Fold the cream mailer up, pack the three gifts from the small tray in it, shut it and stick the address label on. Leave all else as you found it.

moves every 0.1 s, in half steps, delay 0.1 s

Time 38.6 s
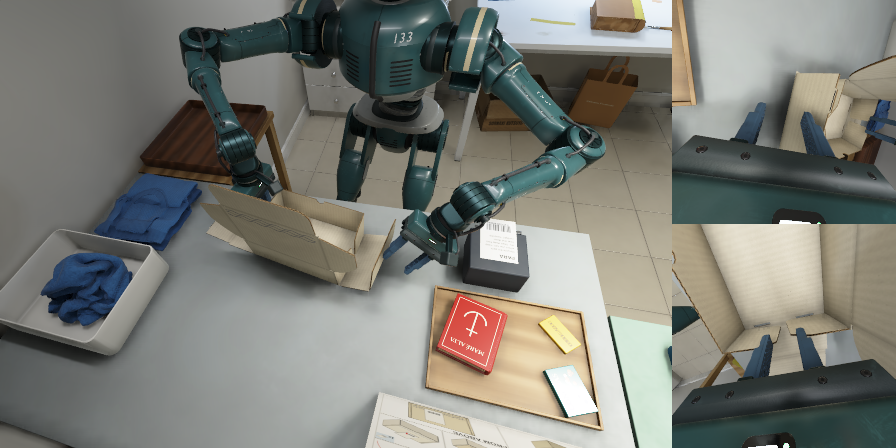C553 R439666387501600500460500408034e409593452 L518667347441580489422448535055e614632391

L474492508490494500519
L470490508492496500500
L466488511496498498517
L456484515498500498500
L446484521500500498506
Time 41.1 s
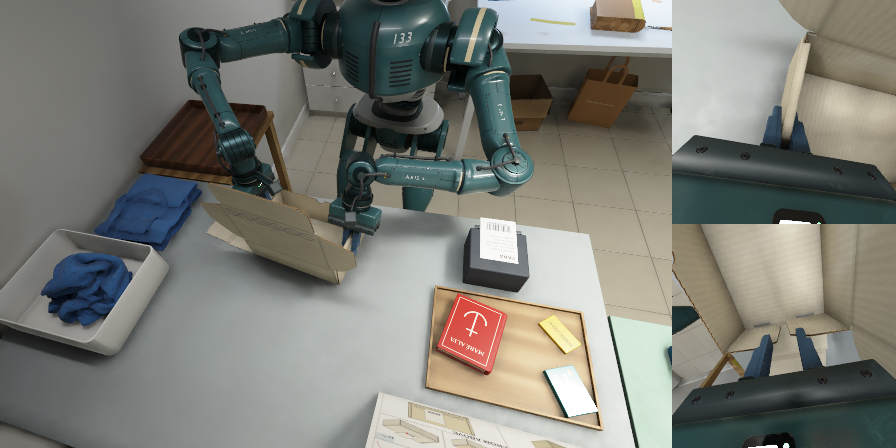C553 R439666387501600500460500408033e409593452 L493675358485590460409503541009e576633380

hold
R492544502498502502497 L500508496504502506508
R492542504490504506500 L500518496
R492538504492504504497 L500524496
L502530496502500502508
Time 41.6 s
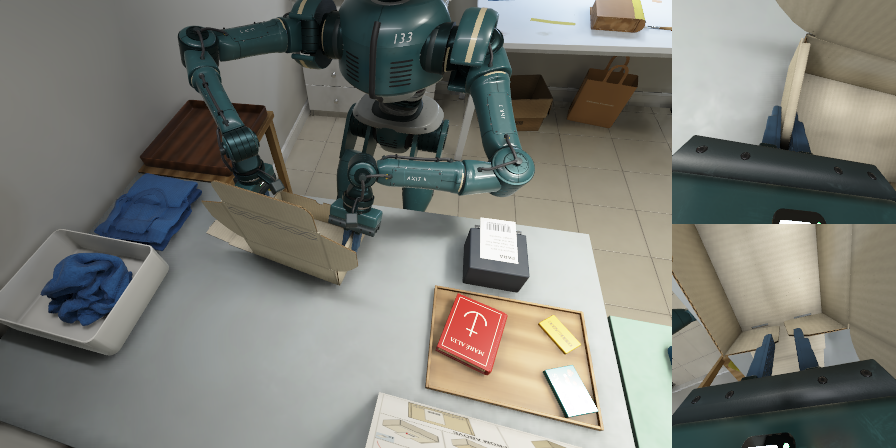C553 R439667387498600494459494409023e408592453 L493676358483590460409501541010e577634380

L502538496
L502540496
L500538496e508508504
L500536496504500502508
L500534496
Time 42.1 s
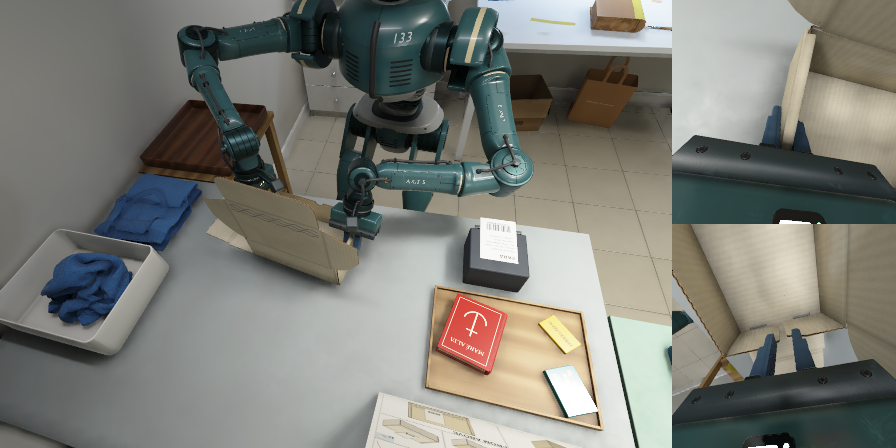C553 R439667387498600493459493409023e408592454 L493680358484590460409501540010e577635380

hold
L500530496502502502500
hold
hold
R496502504506500500500 L500518496502500502490
R494474504506504500477 L498506496
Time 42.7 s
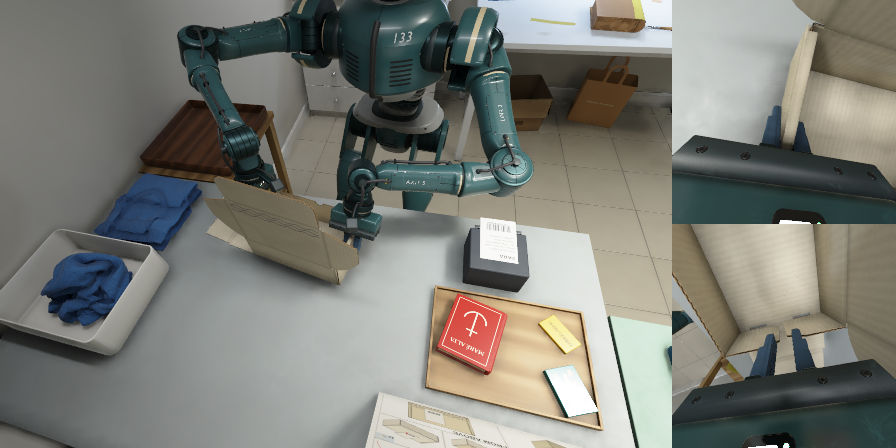C553 R439667387498600493459493409023e408592454 L493680358484591461409501540010e577635380

R476464508504530498500 L498504496
R452468519500560496500e483480532
R434486527500578496500
R428500529500584496500
R426504529500588496500
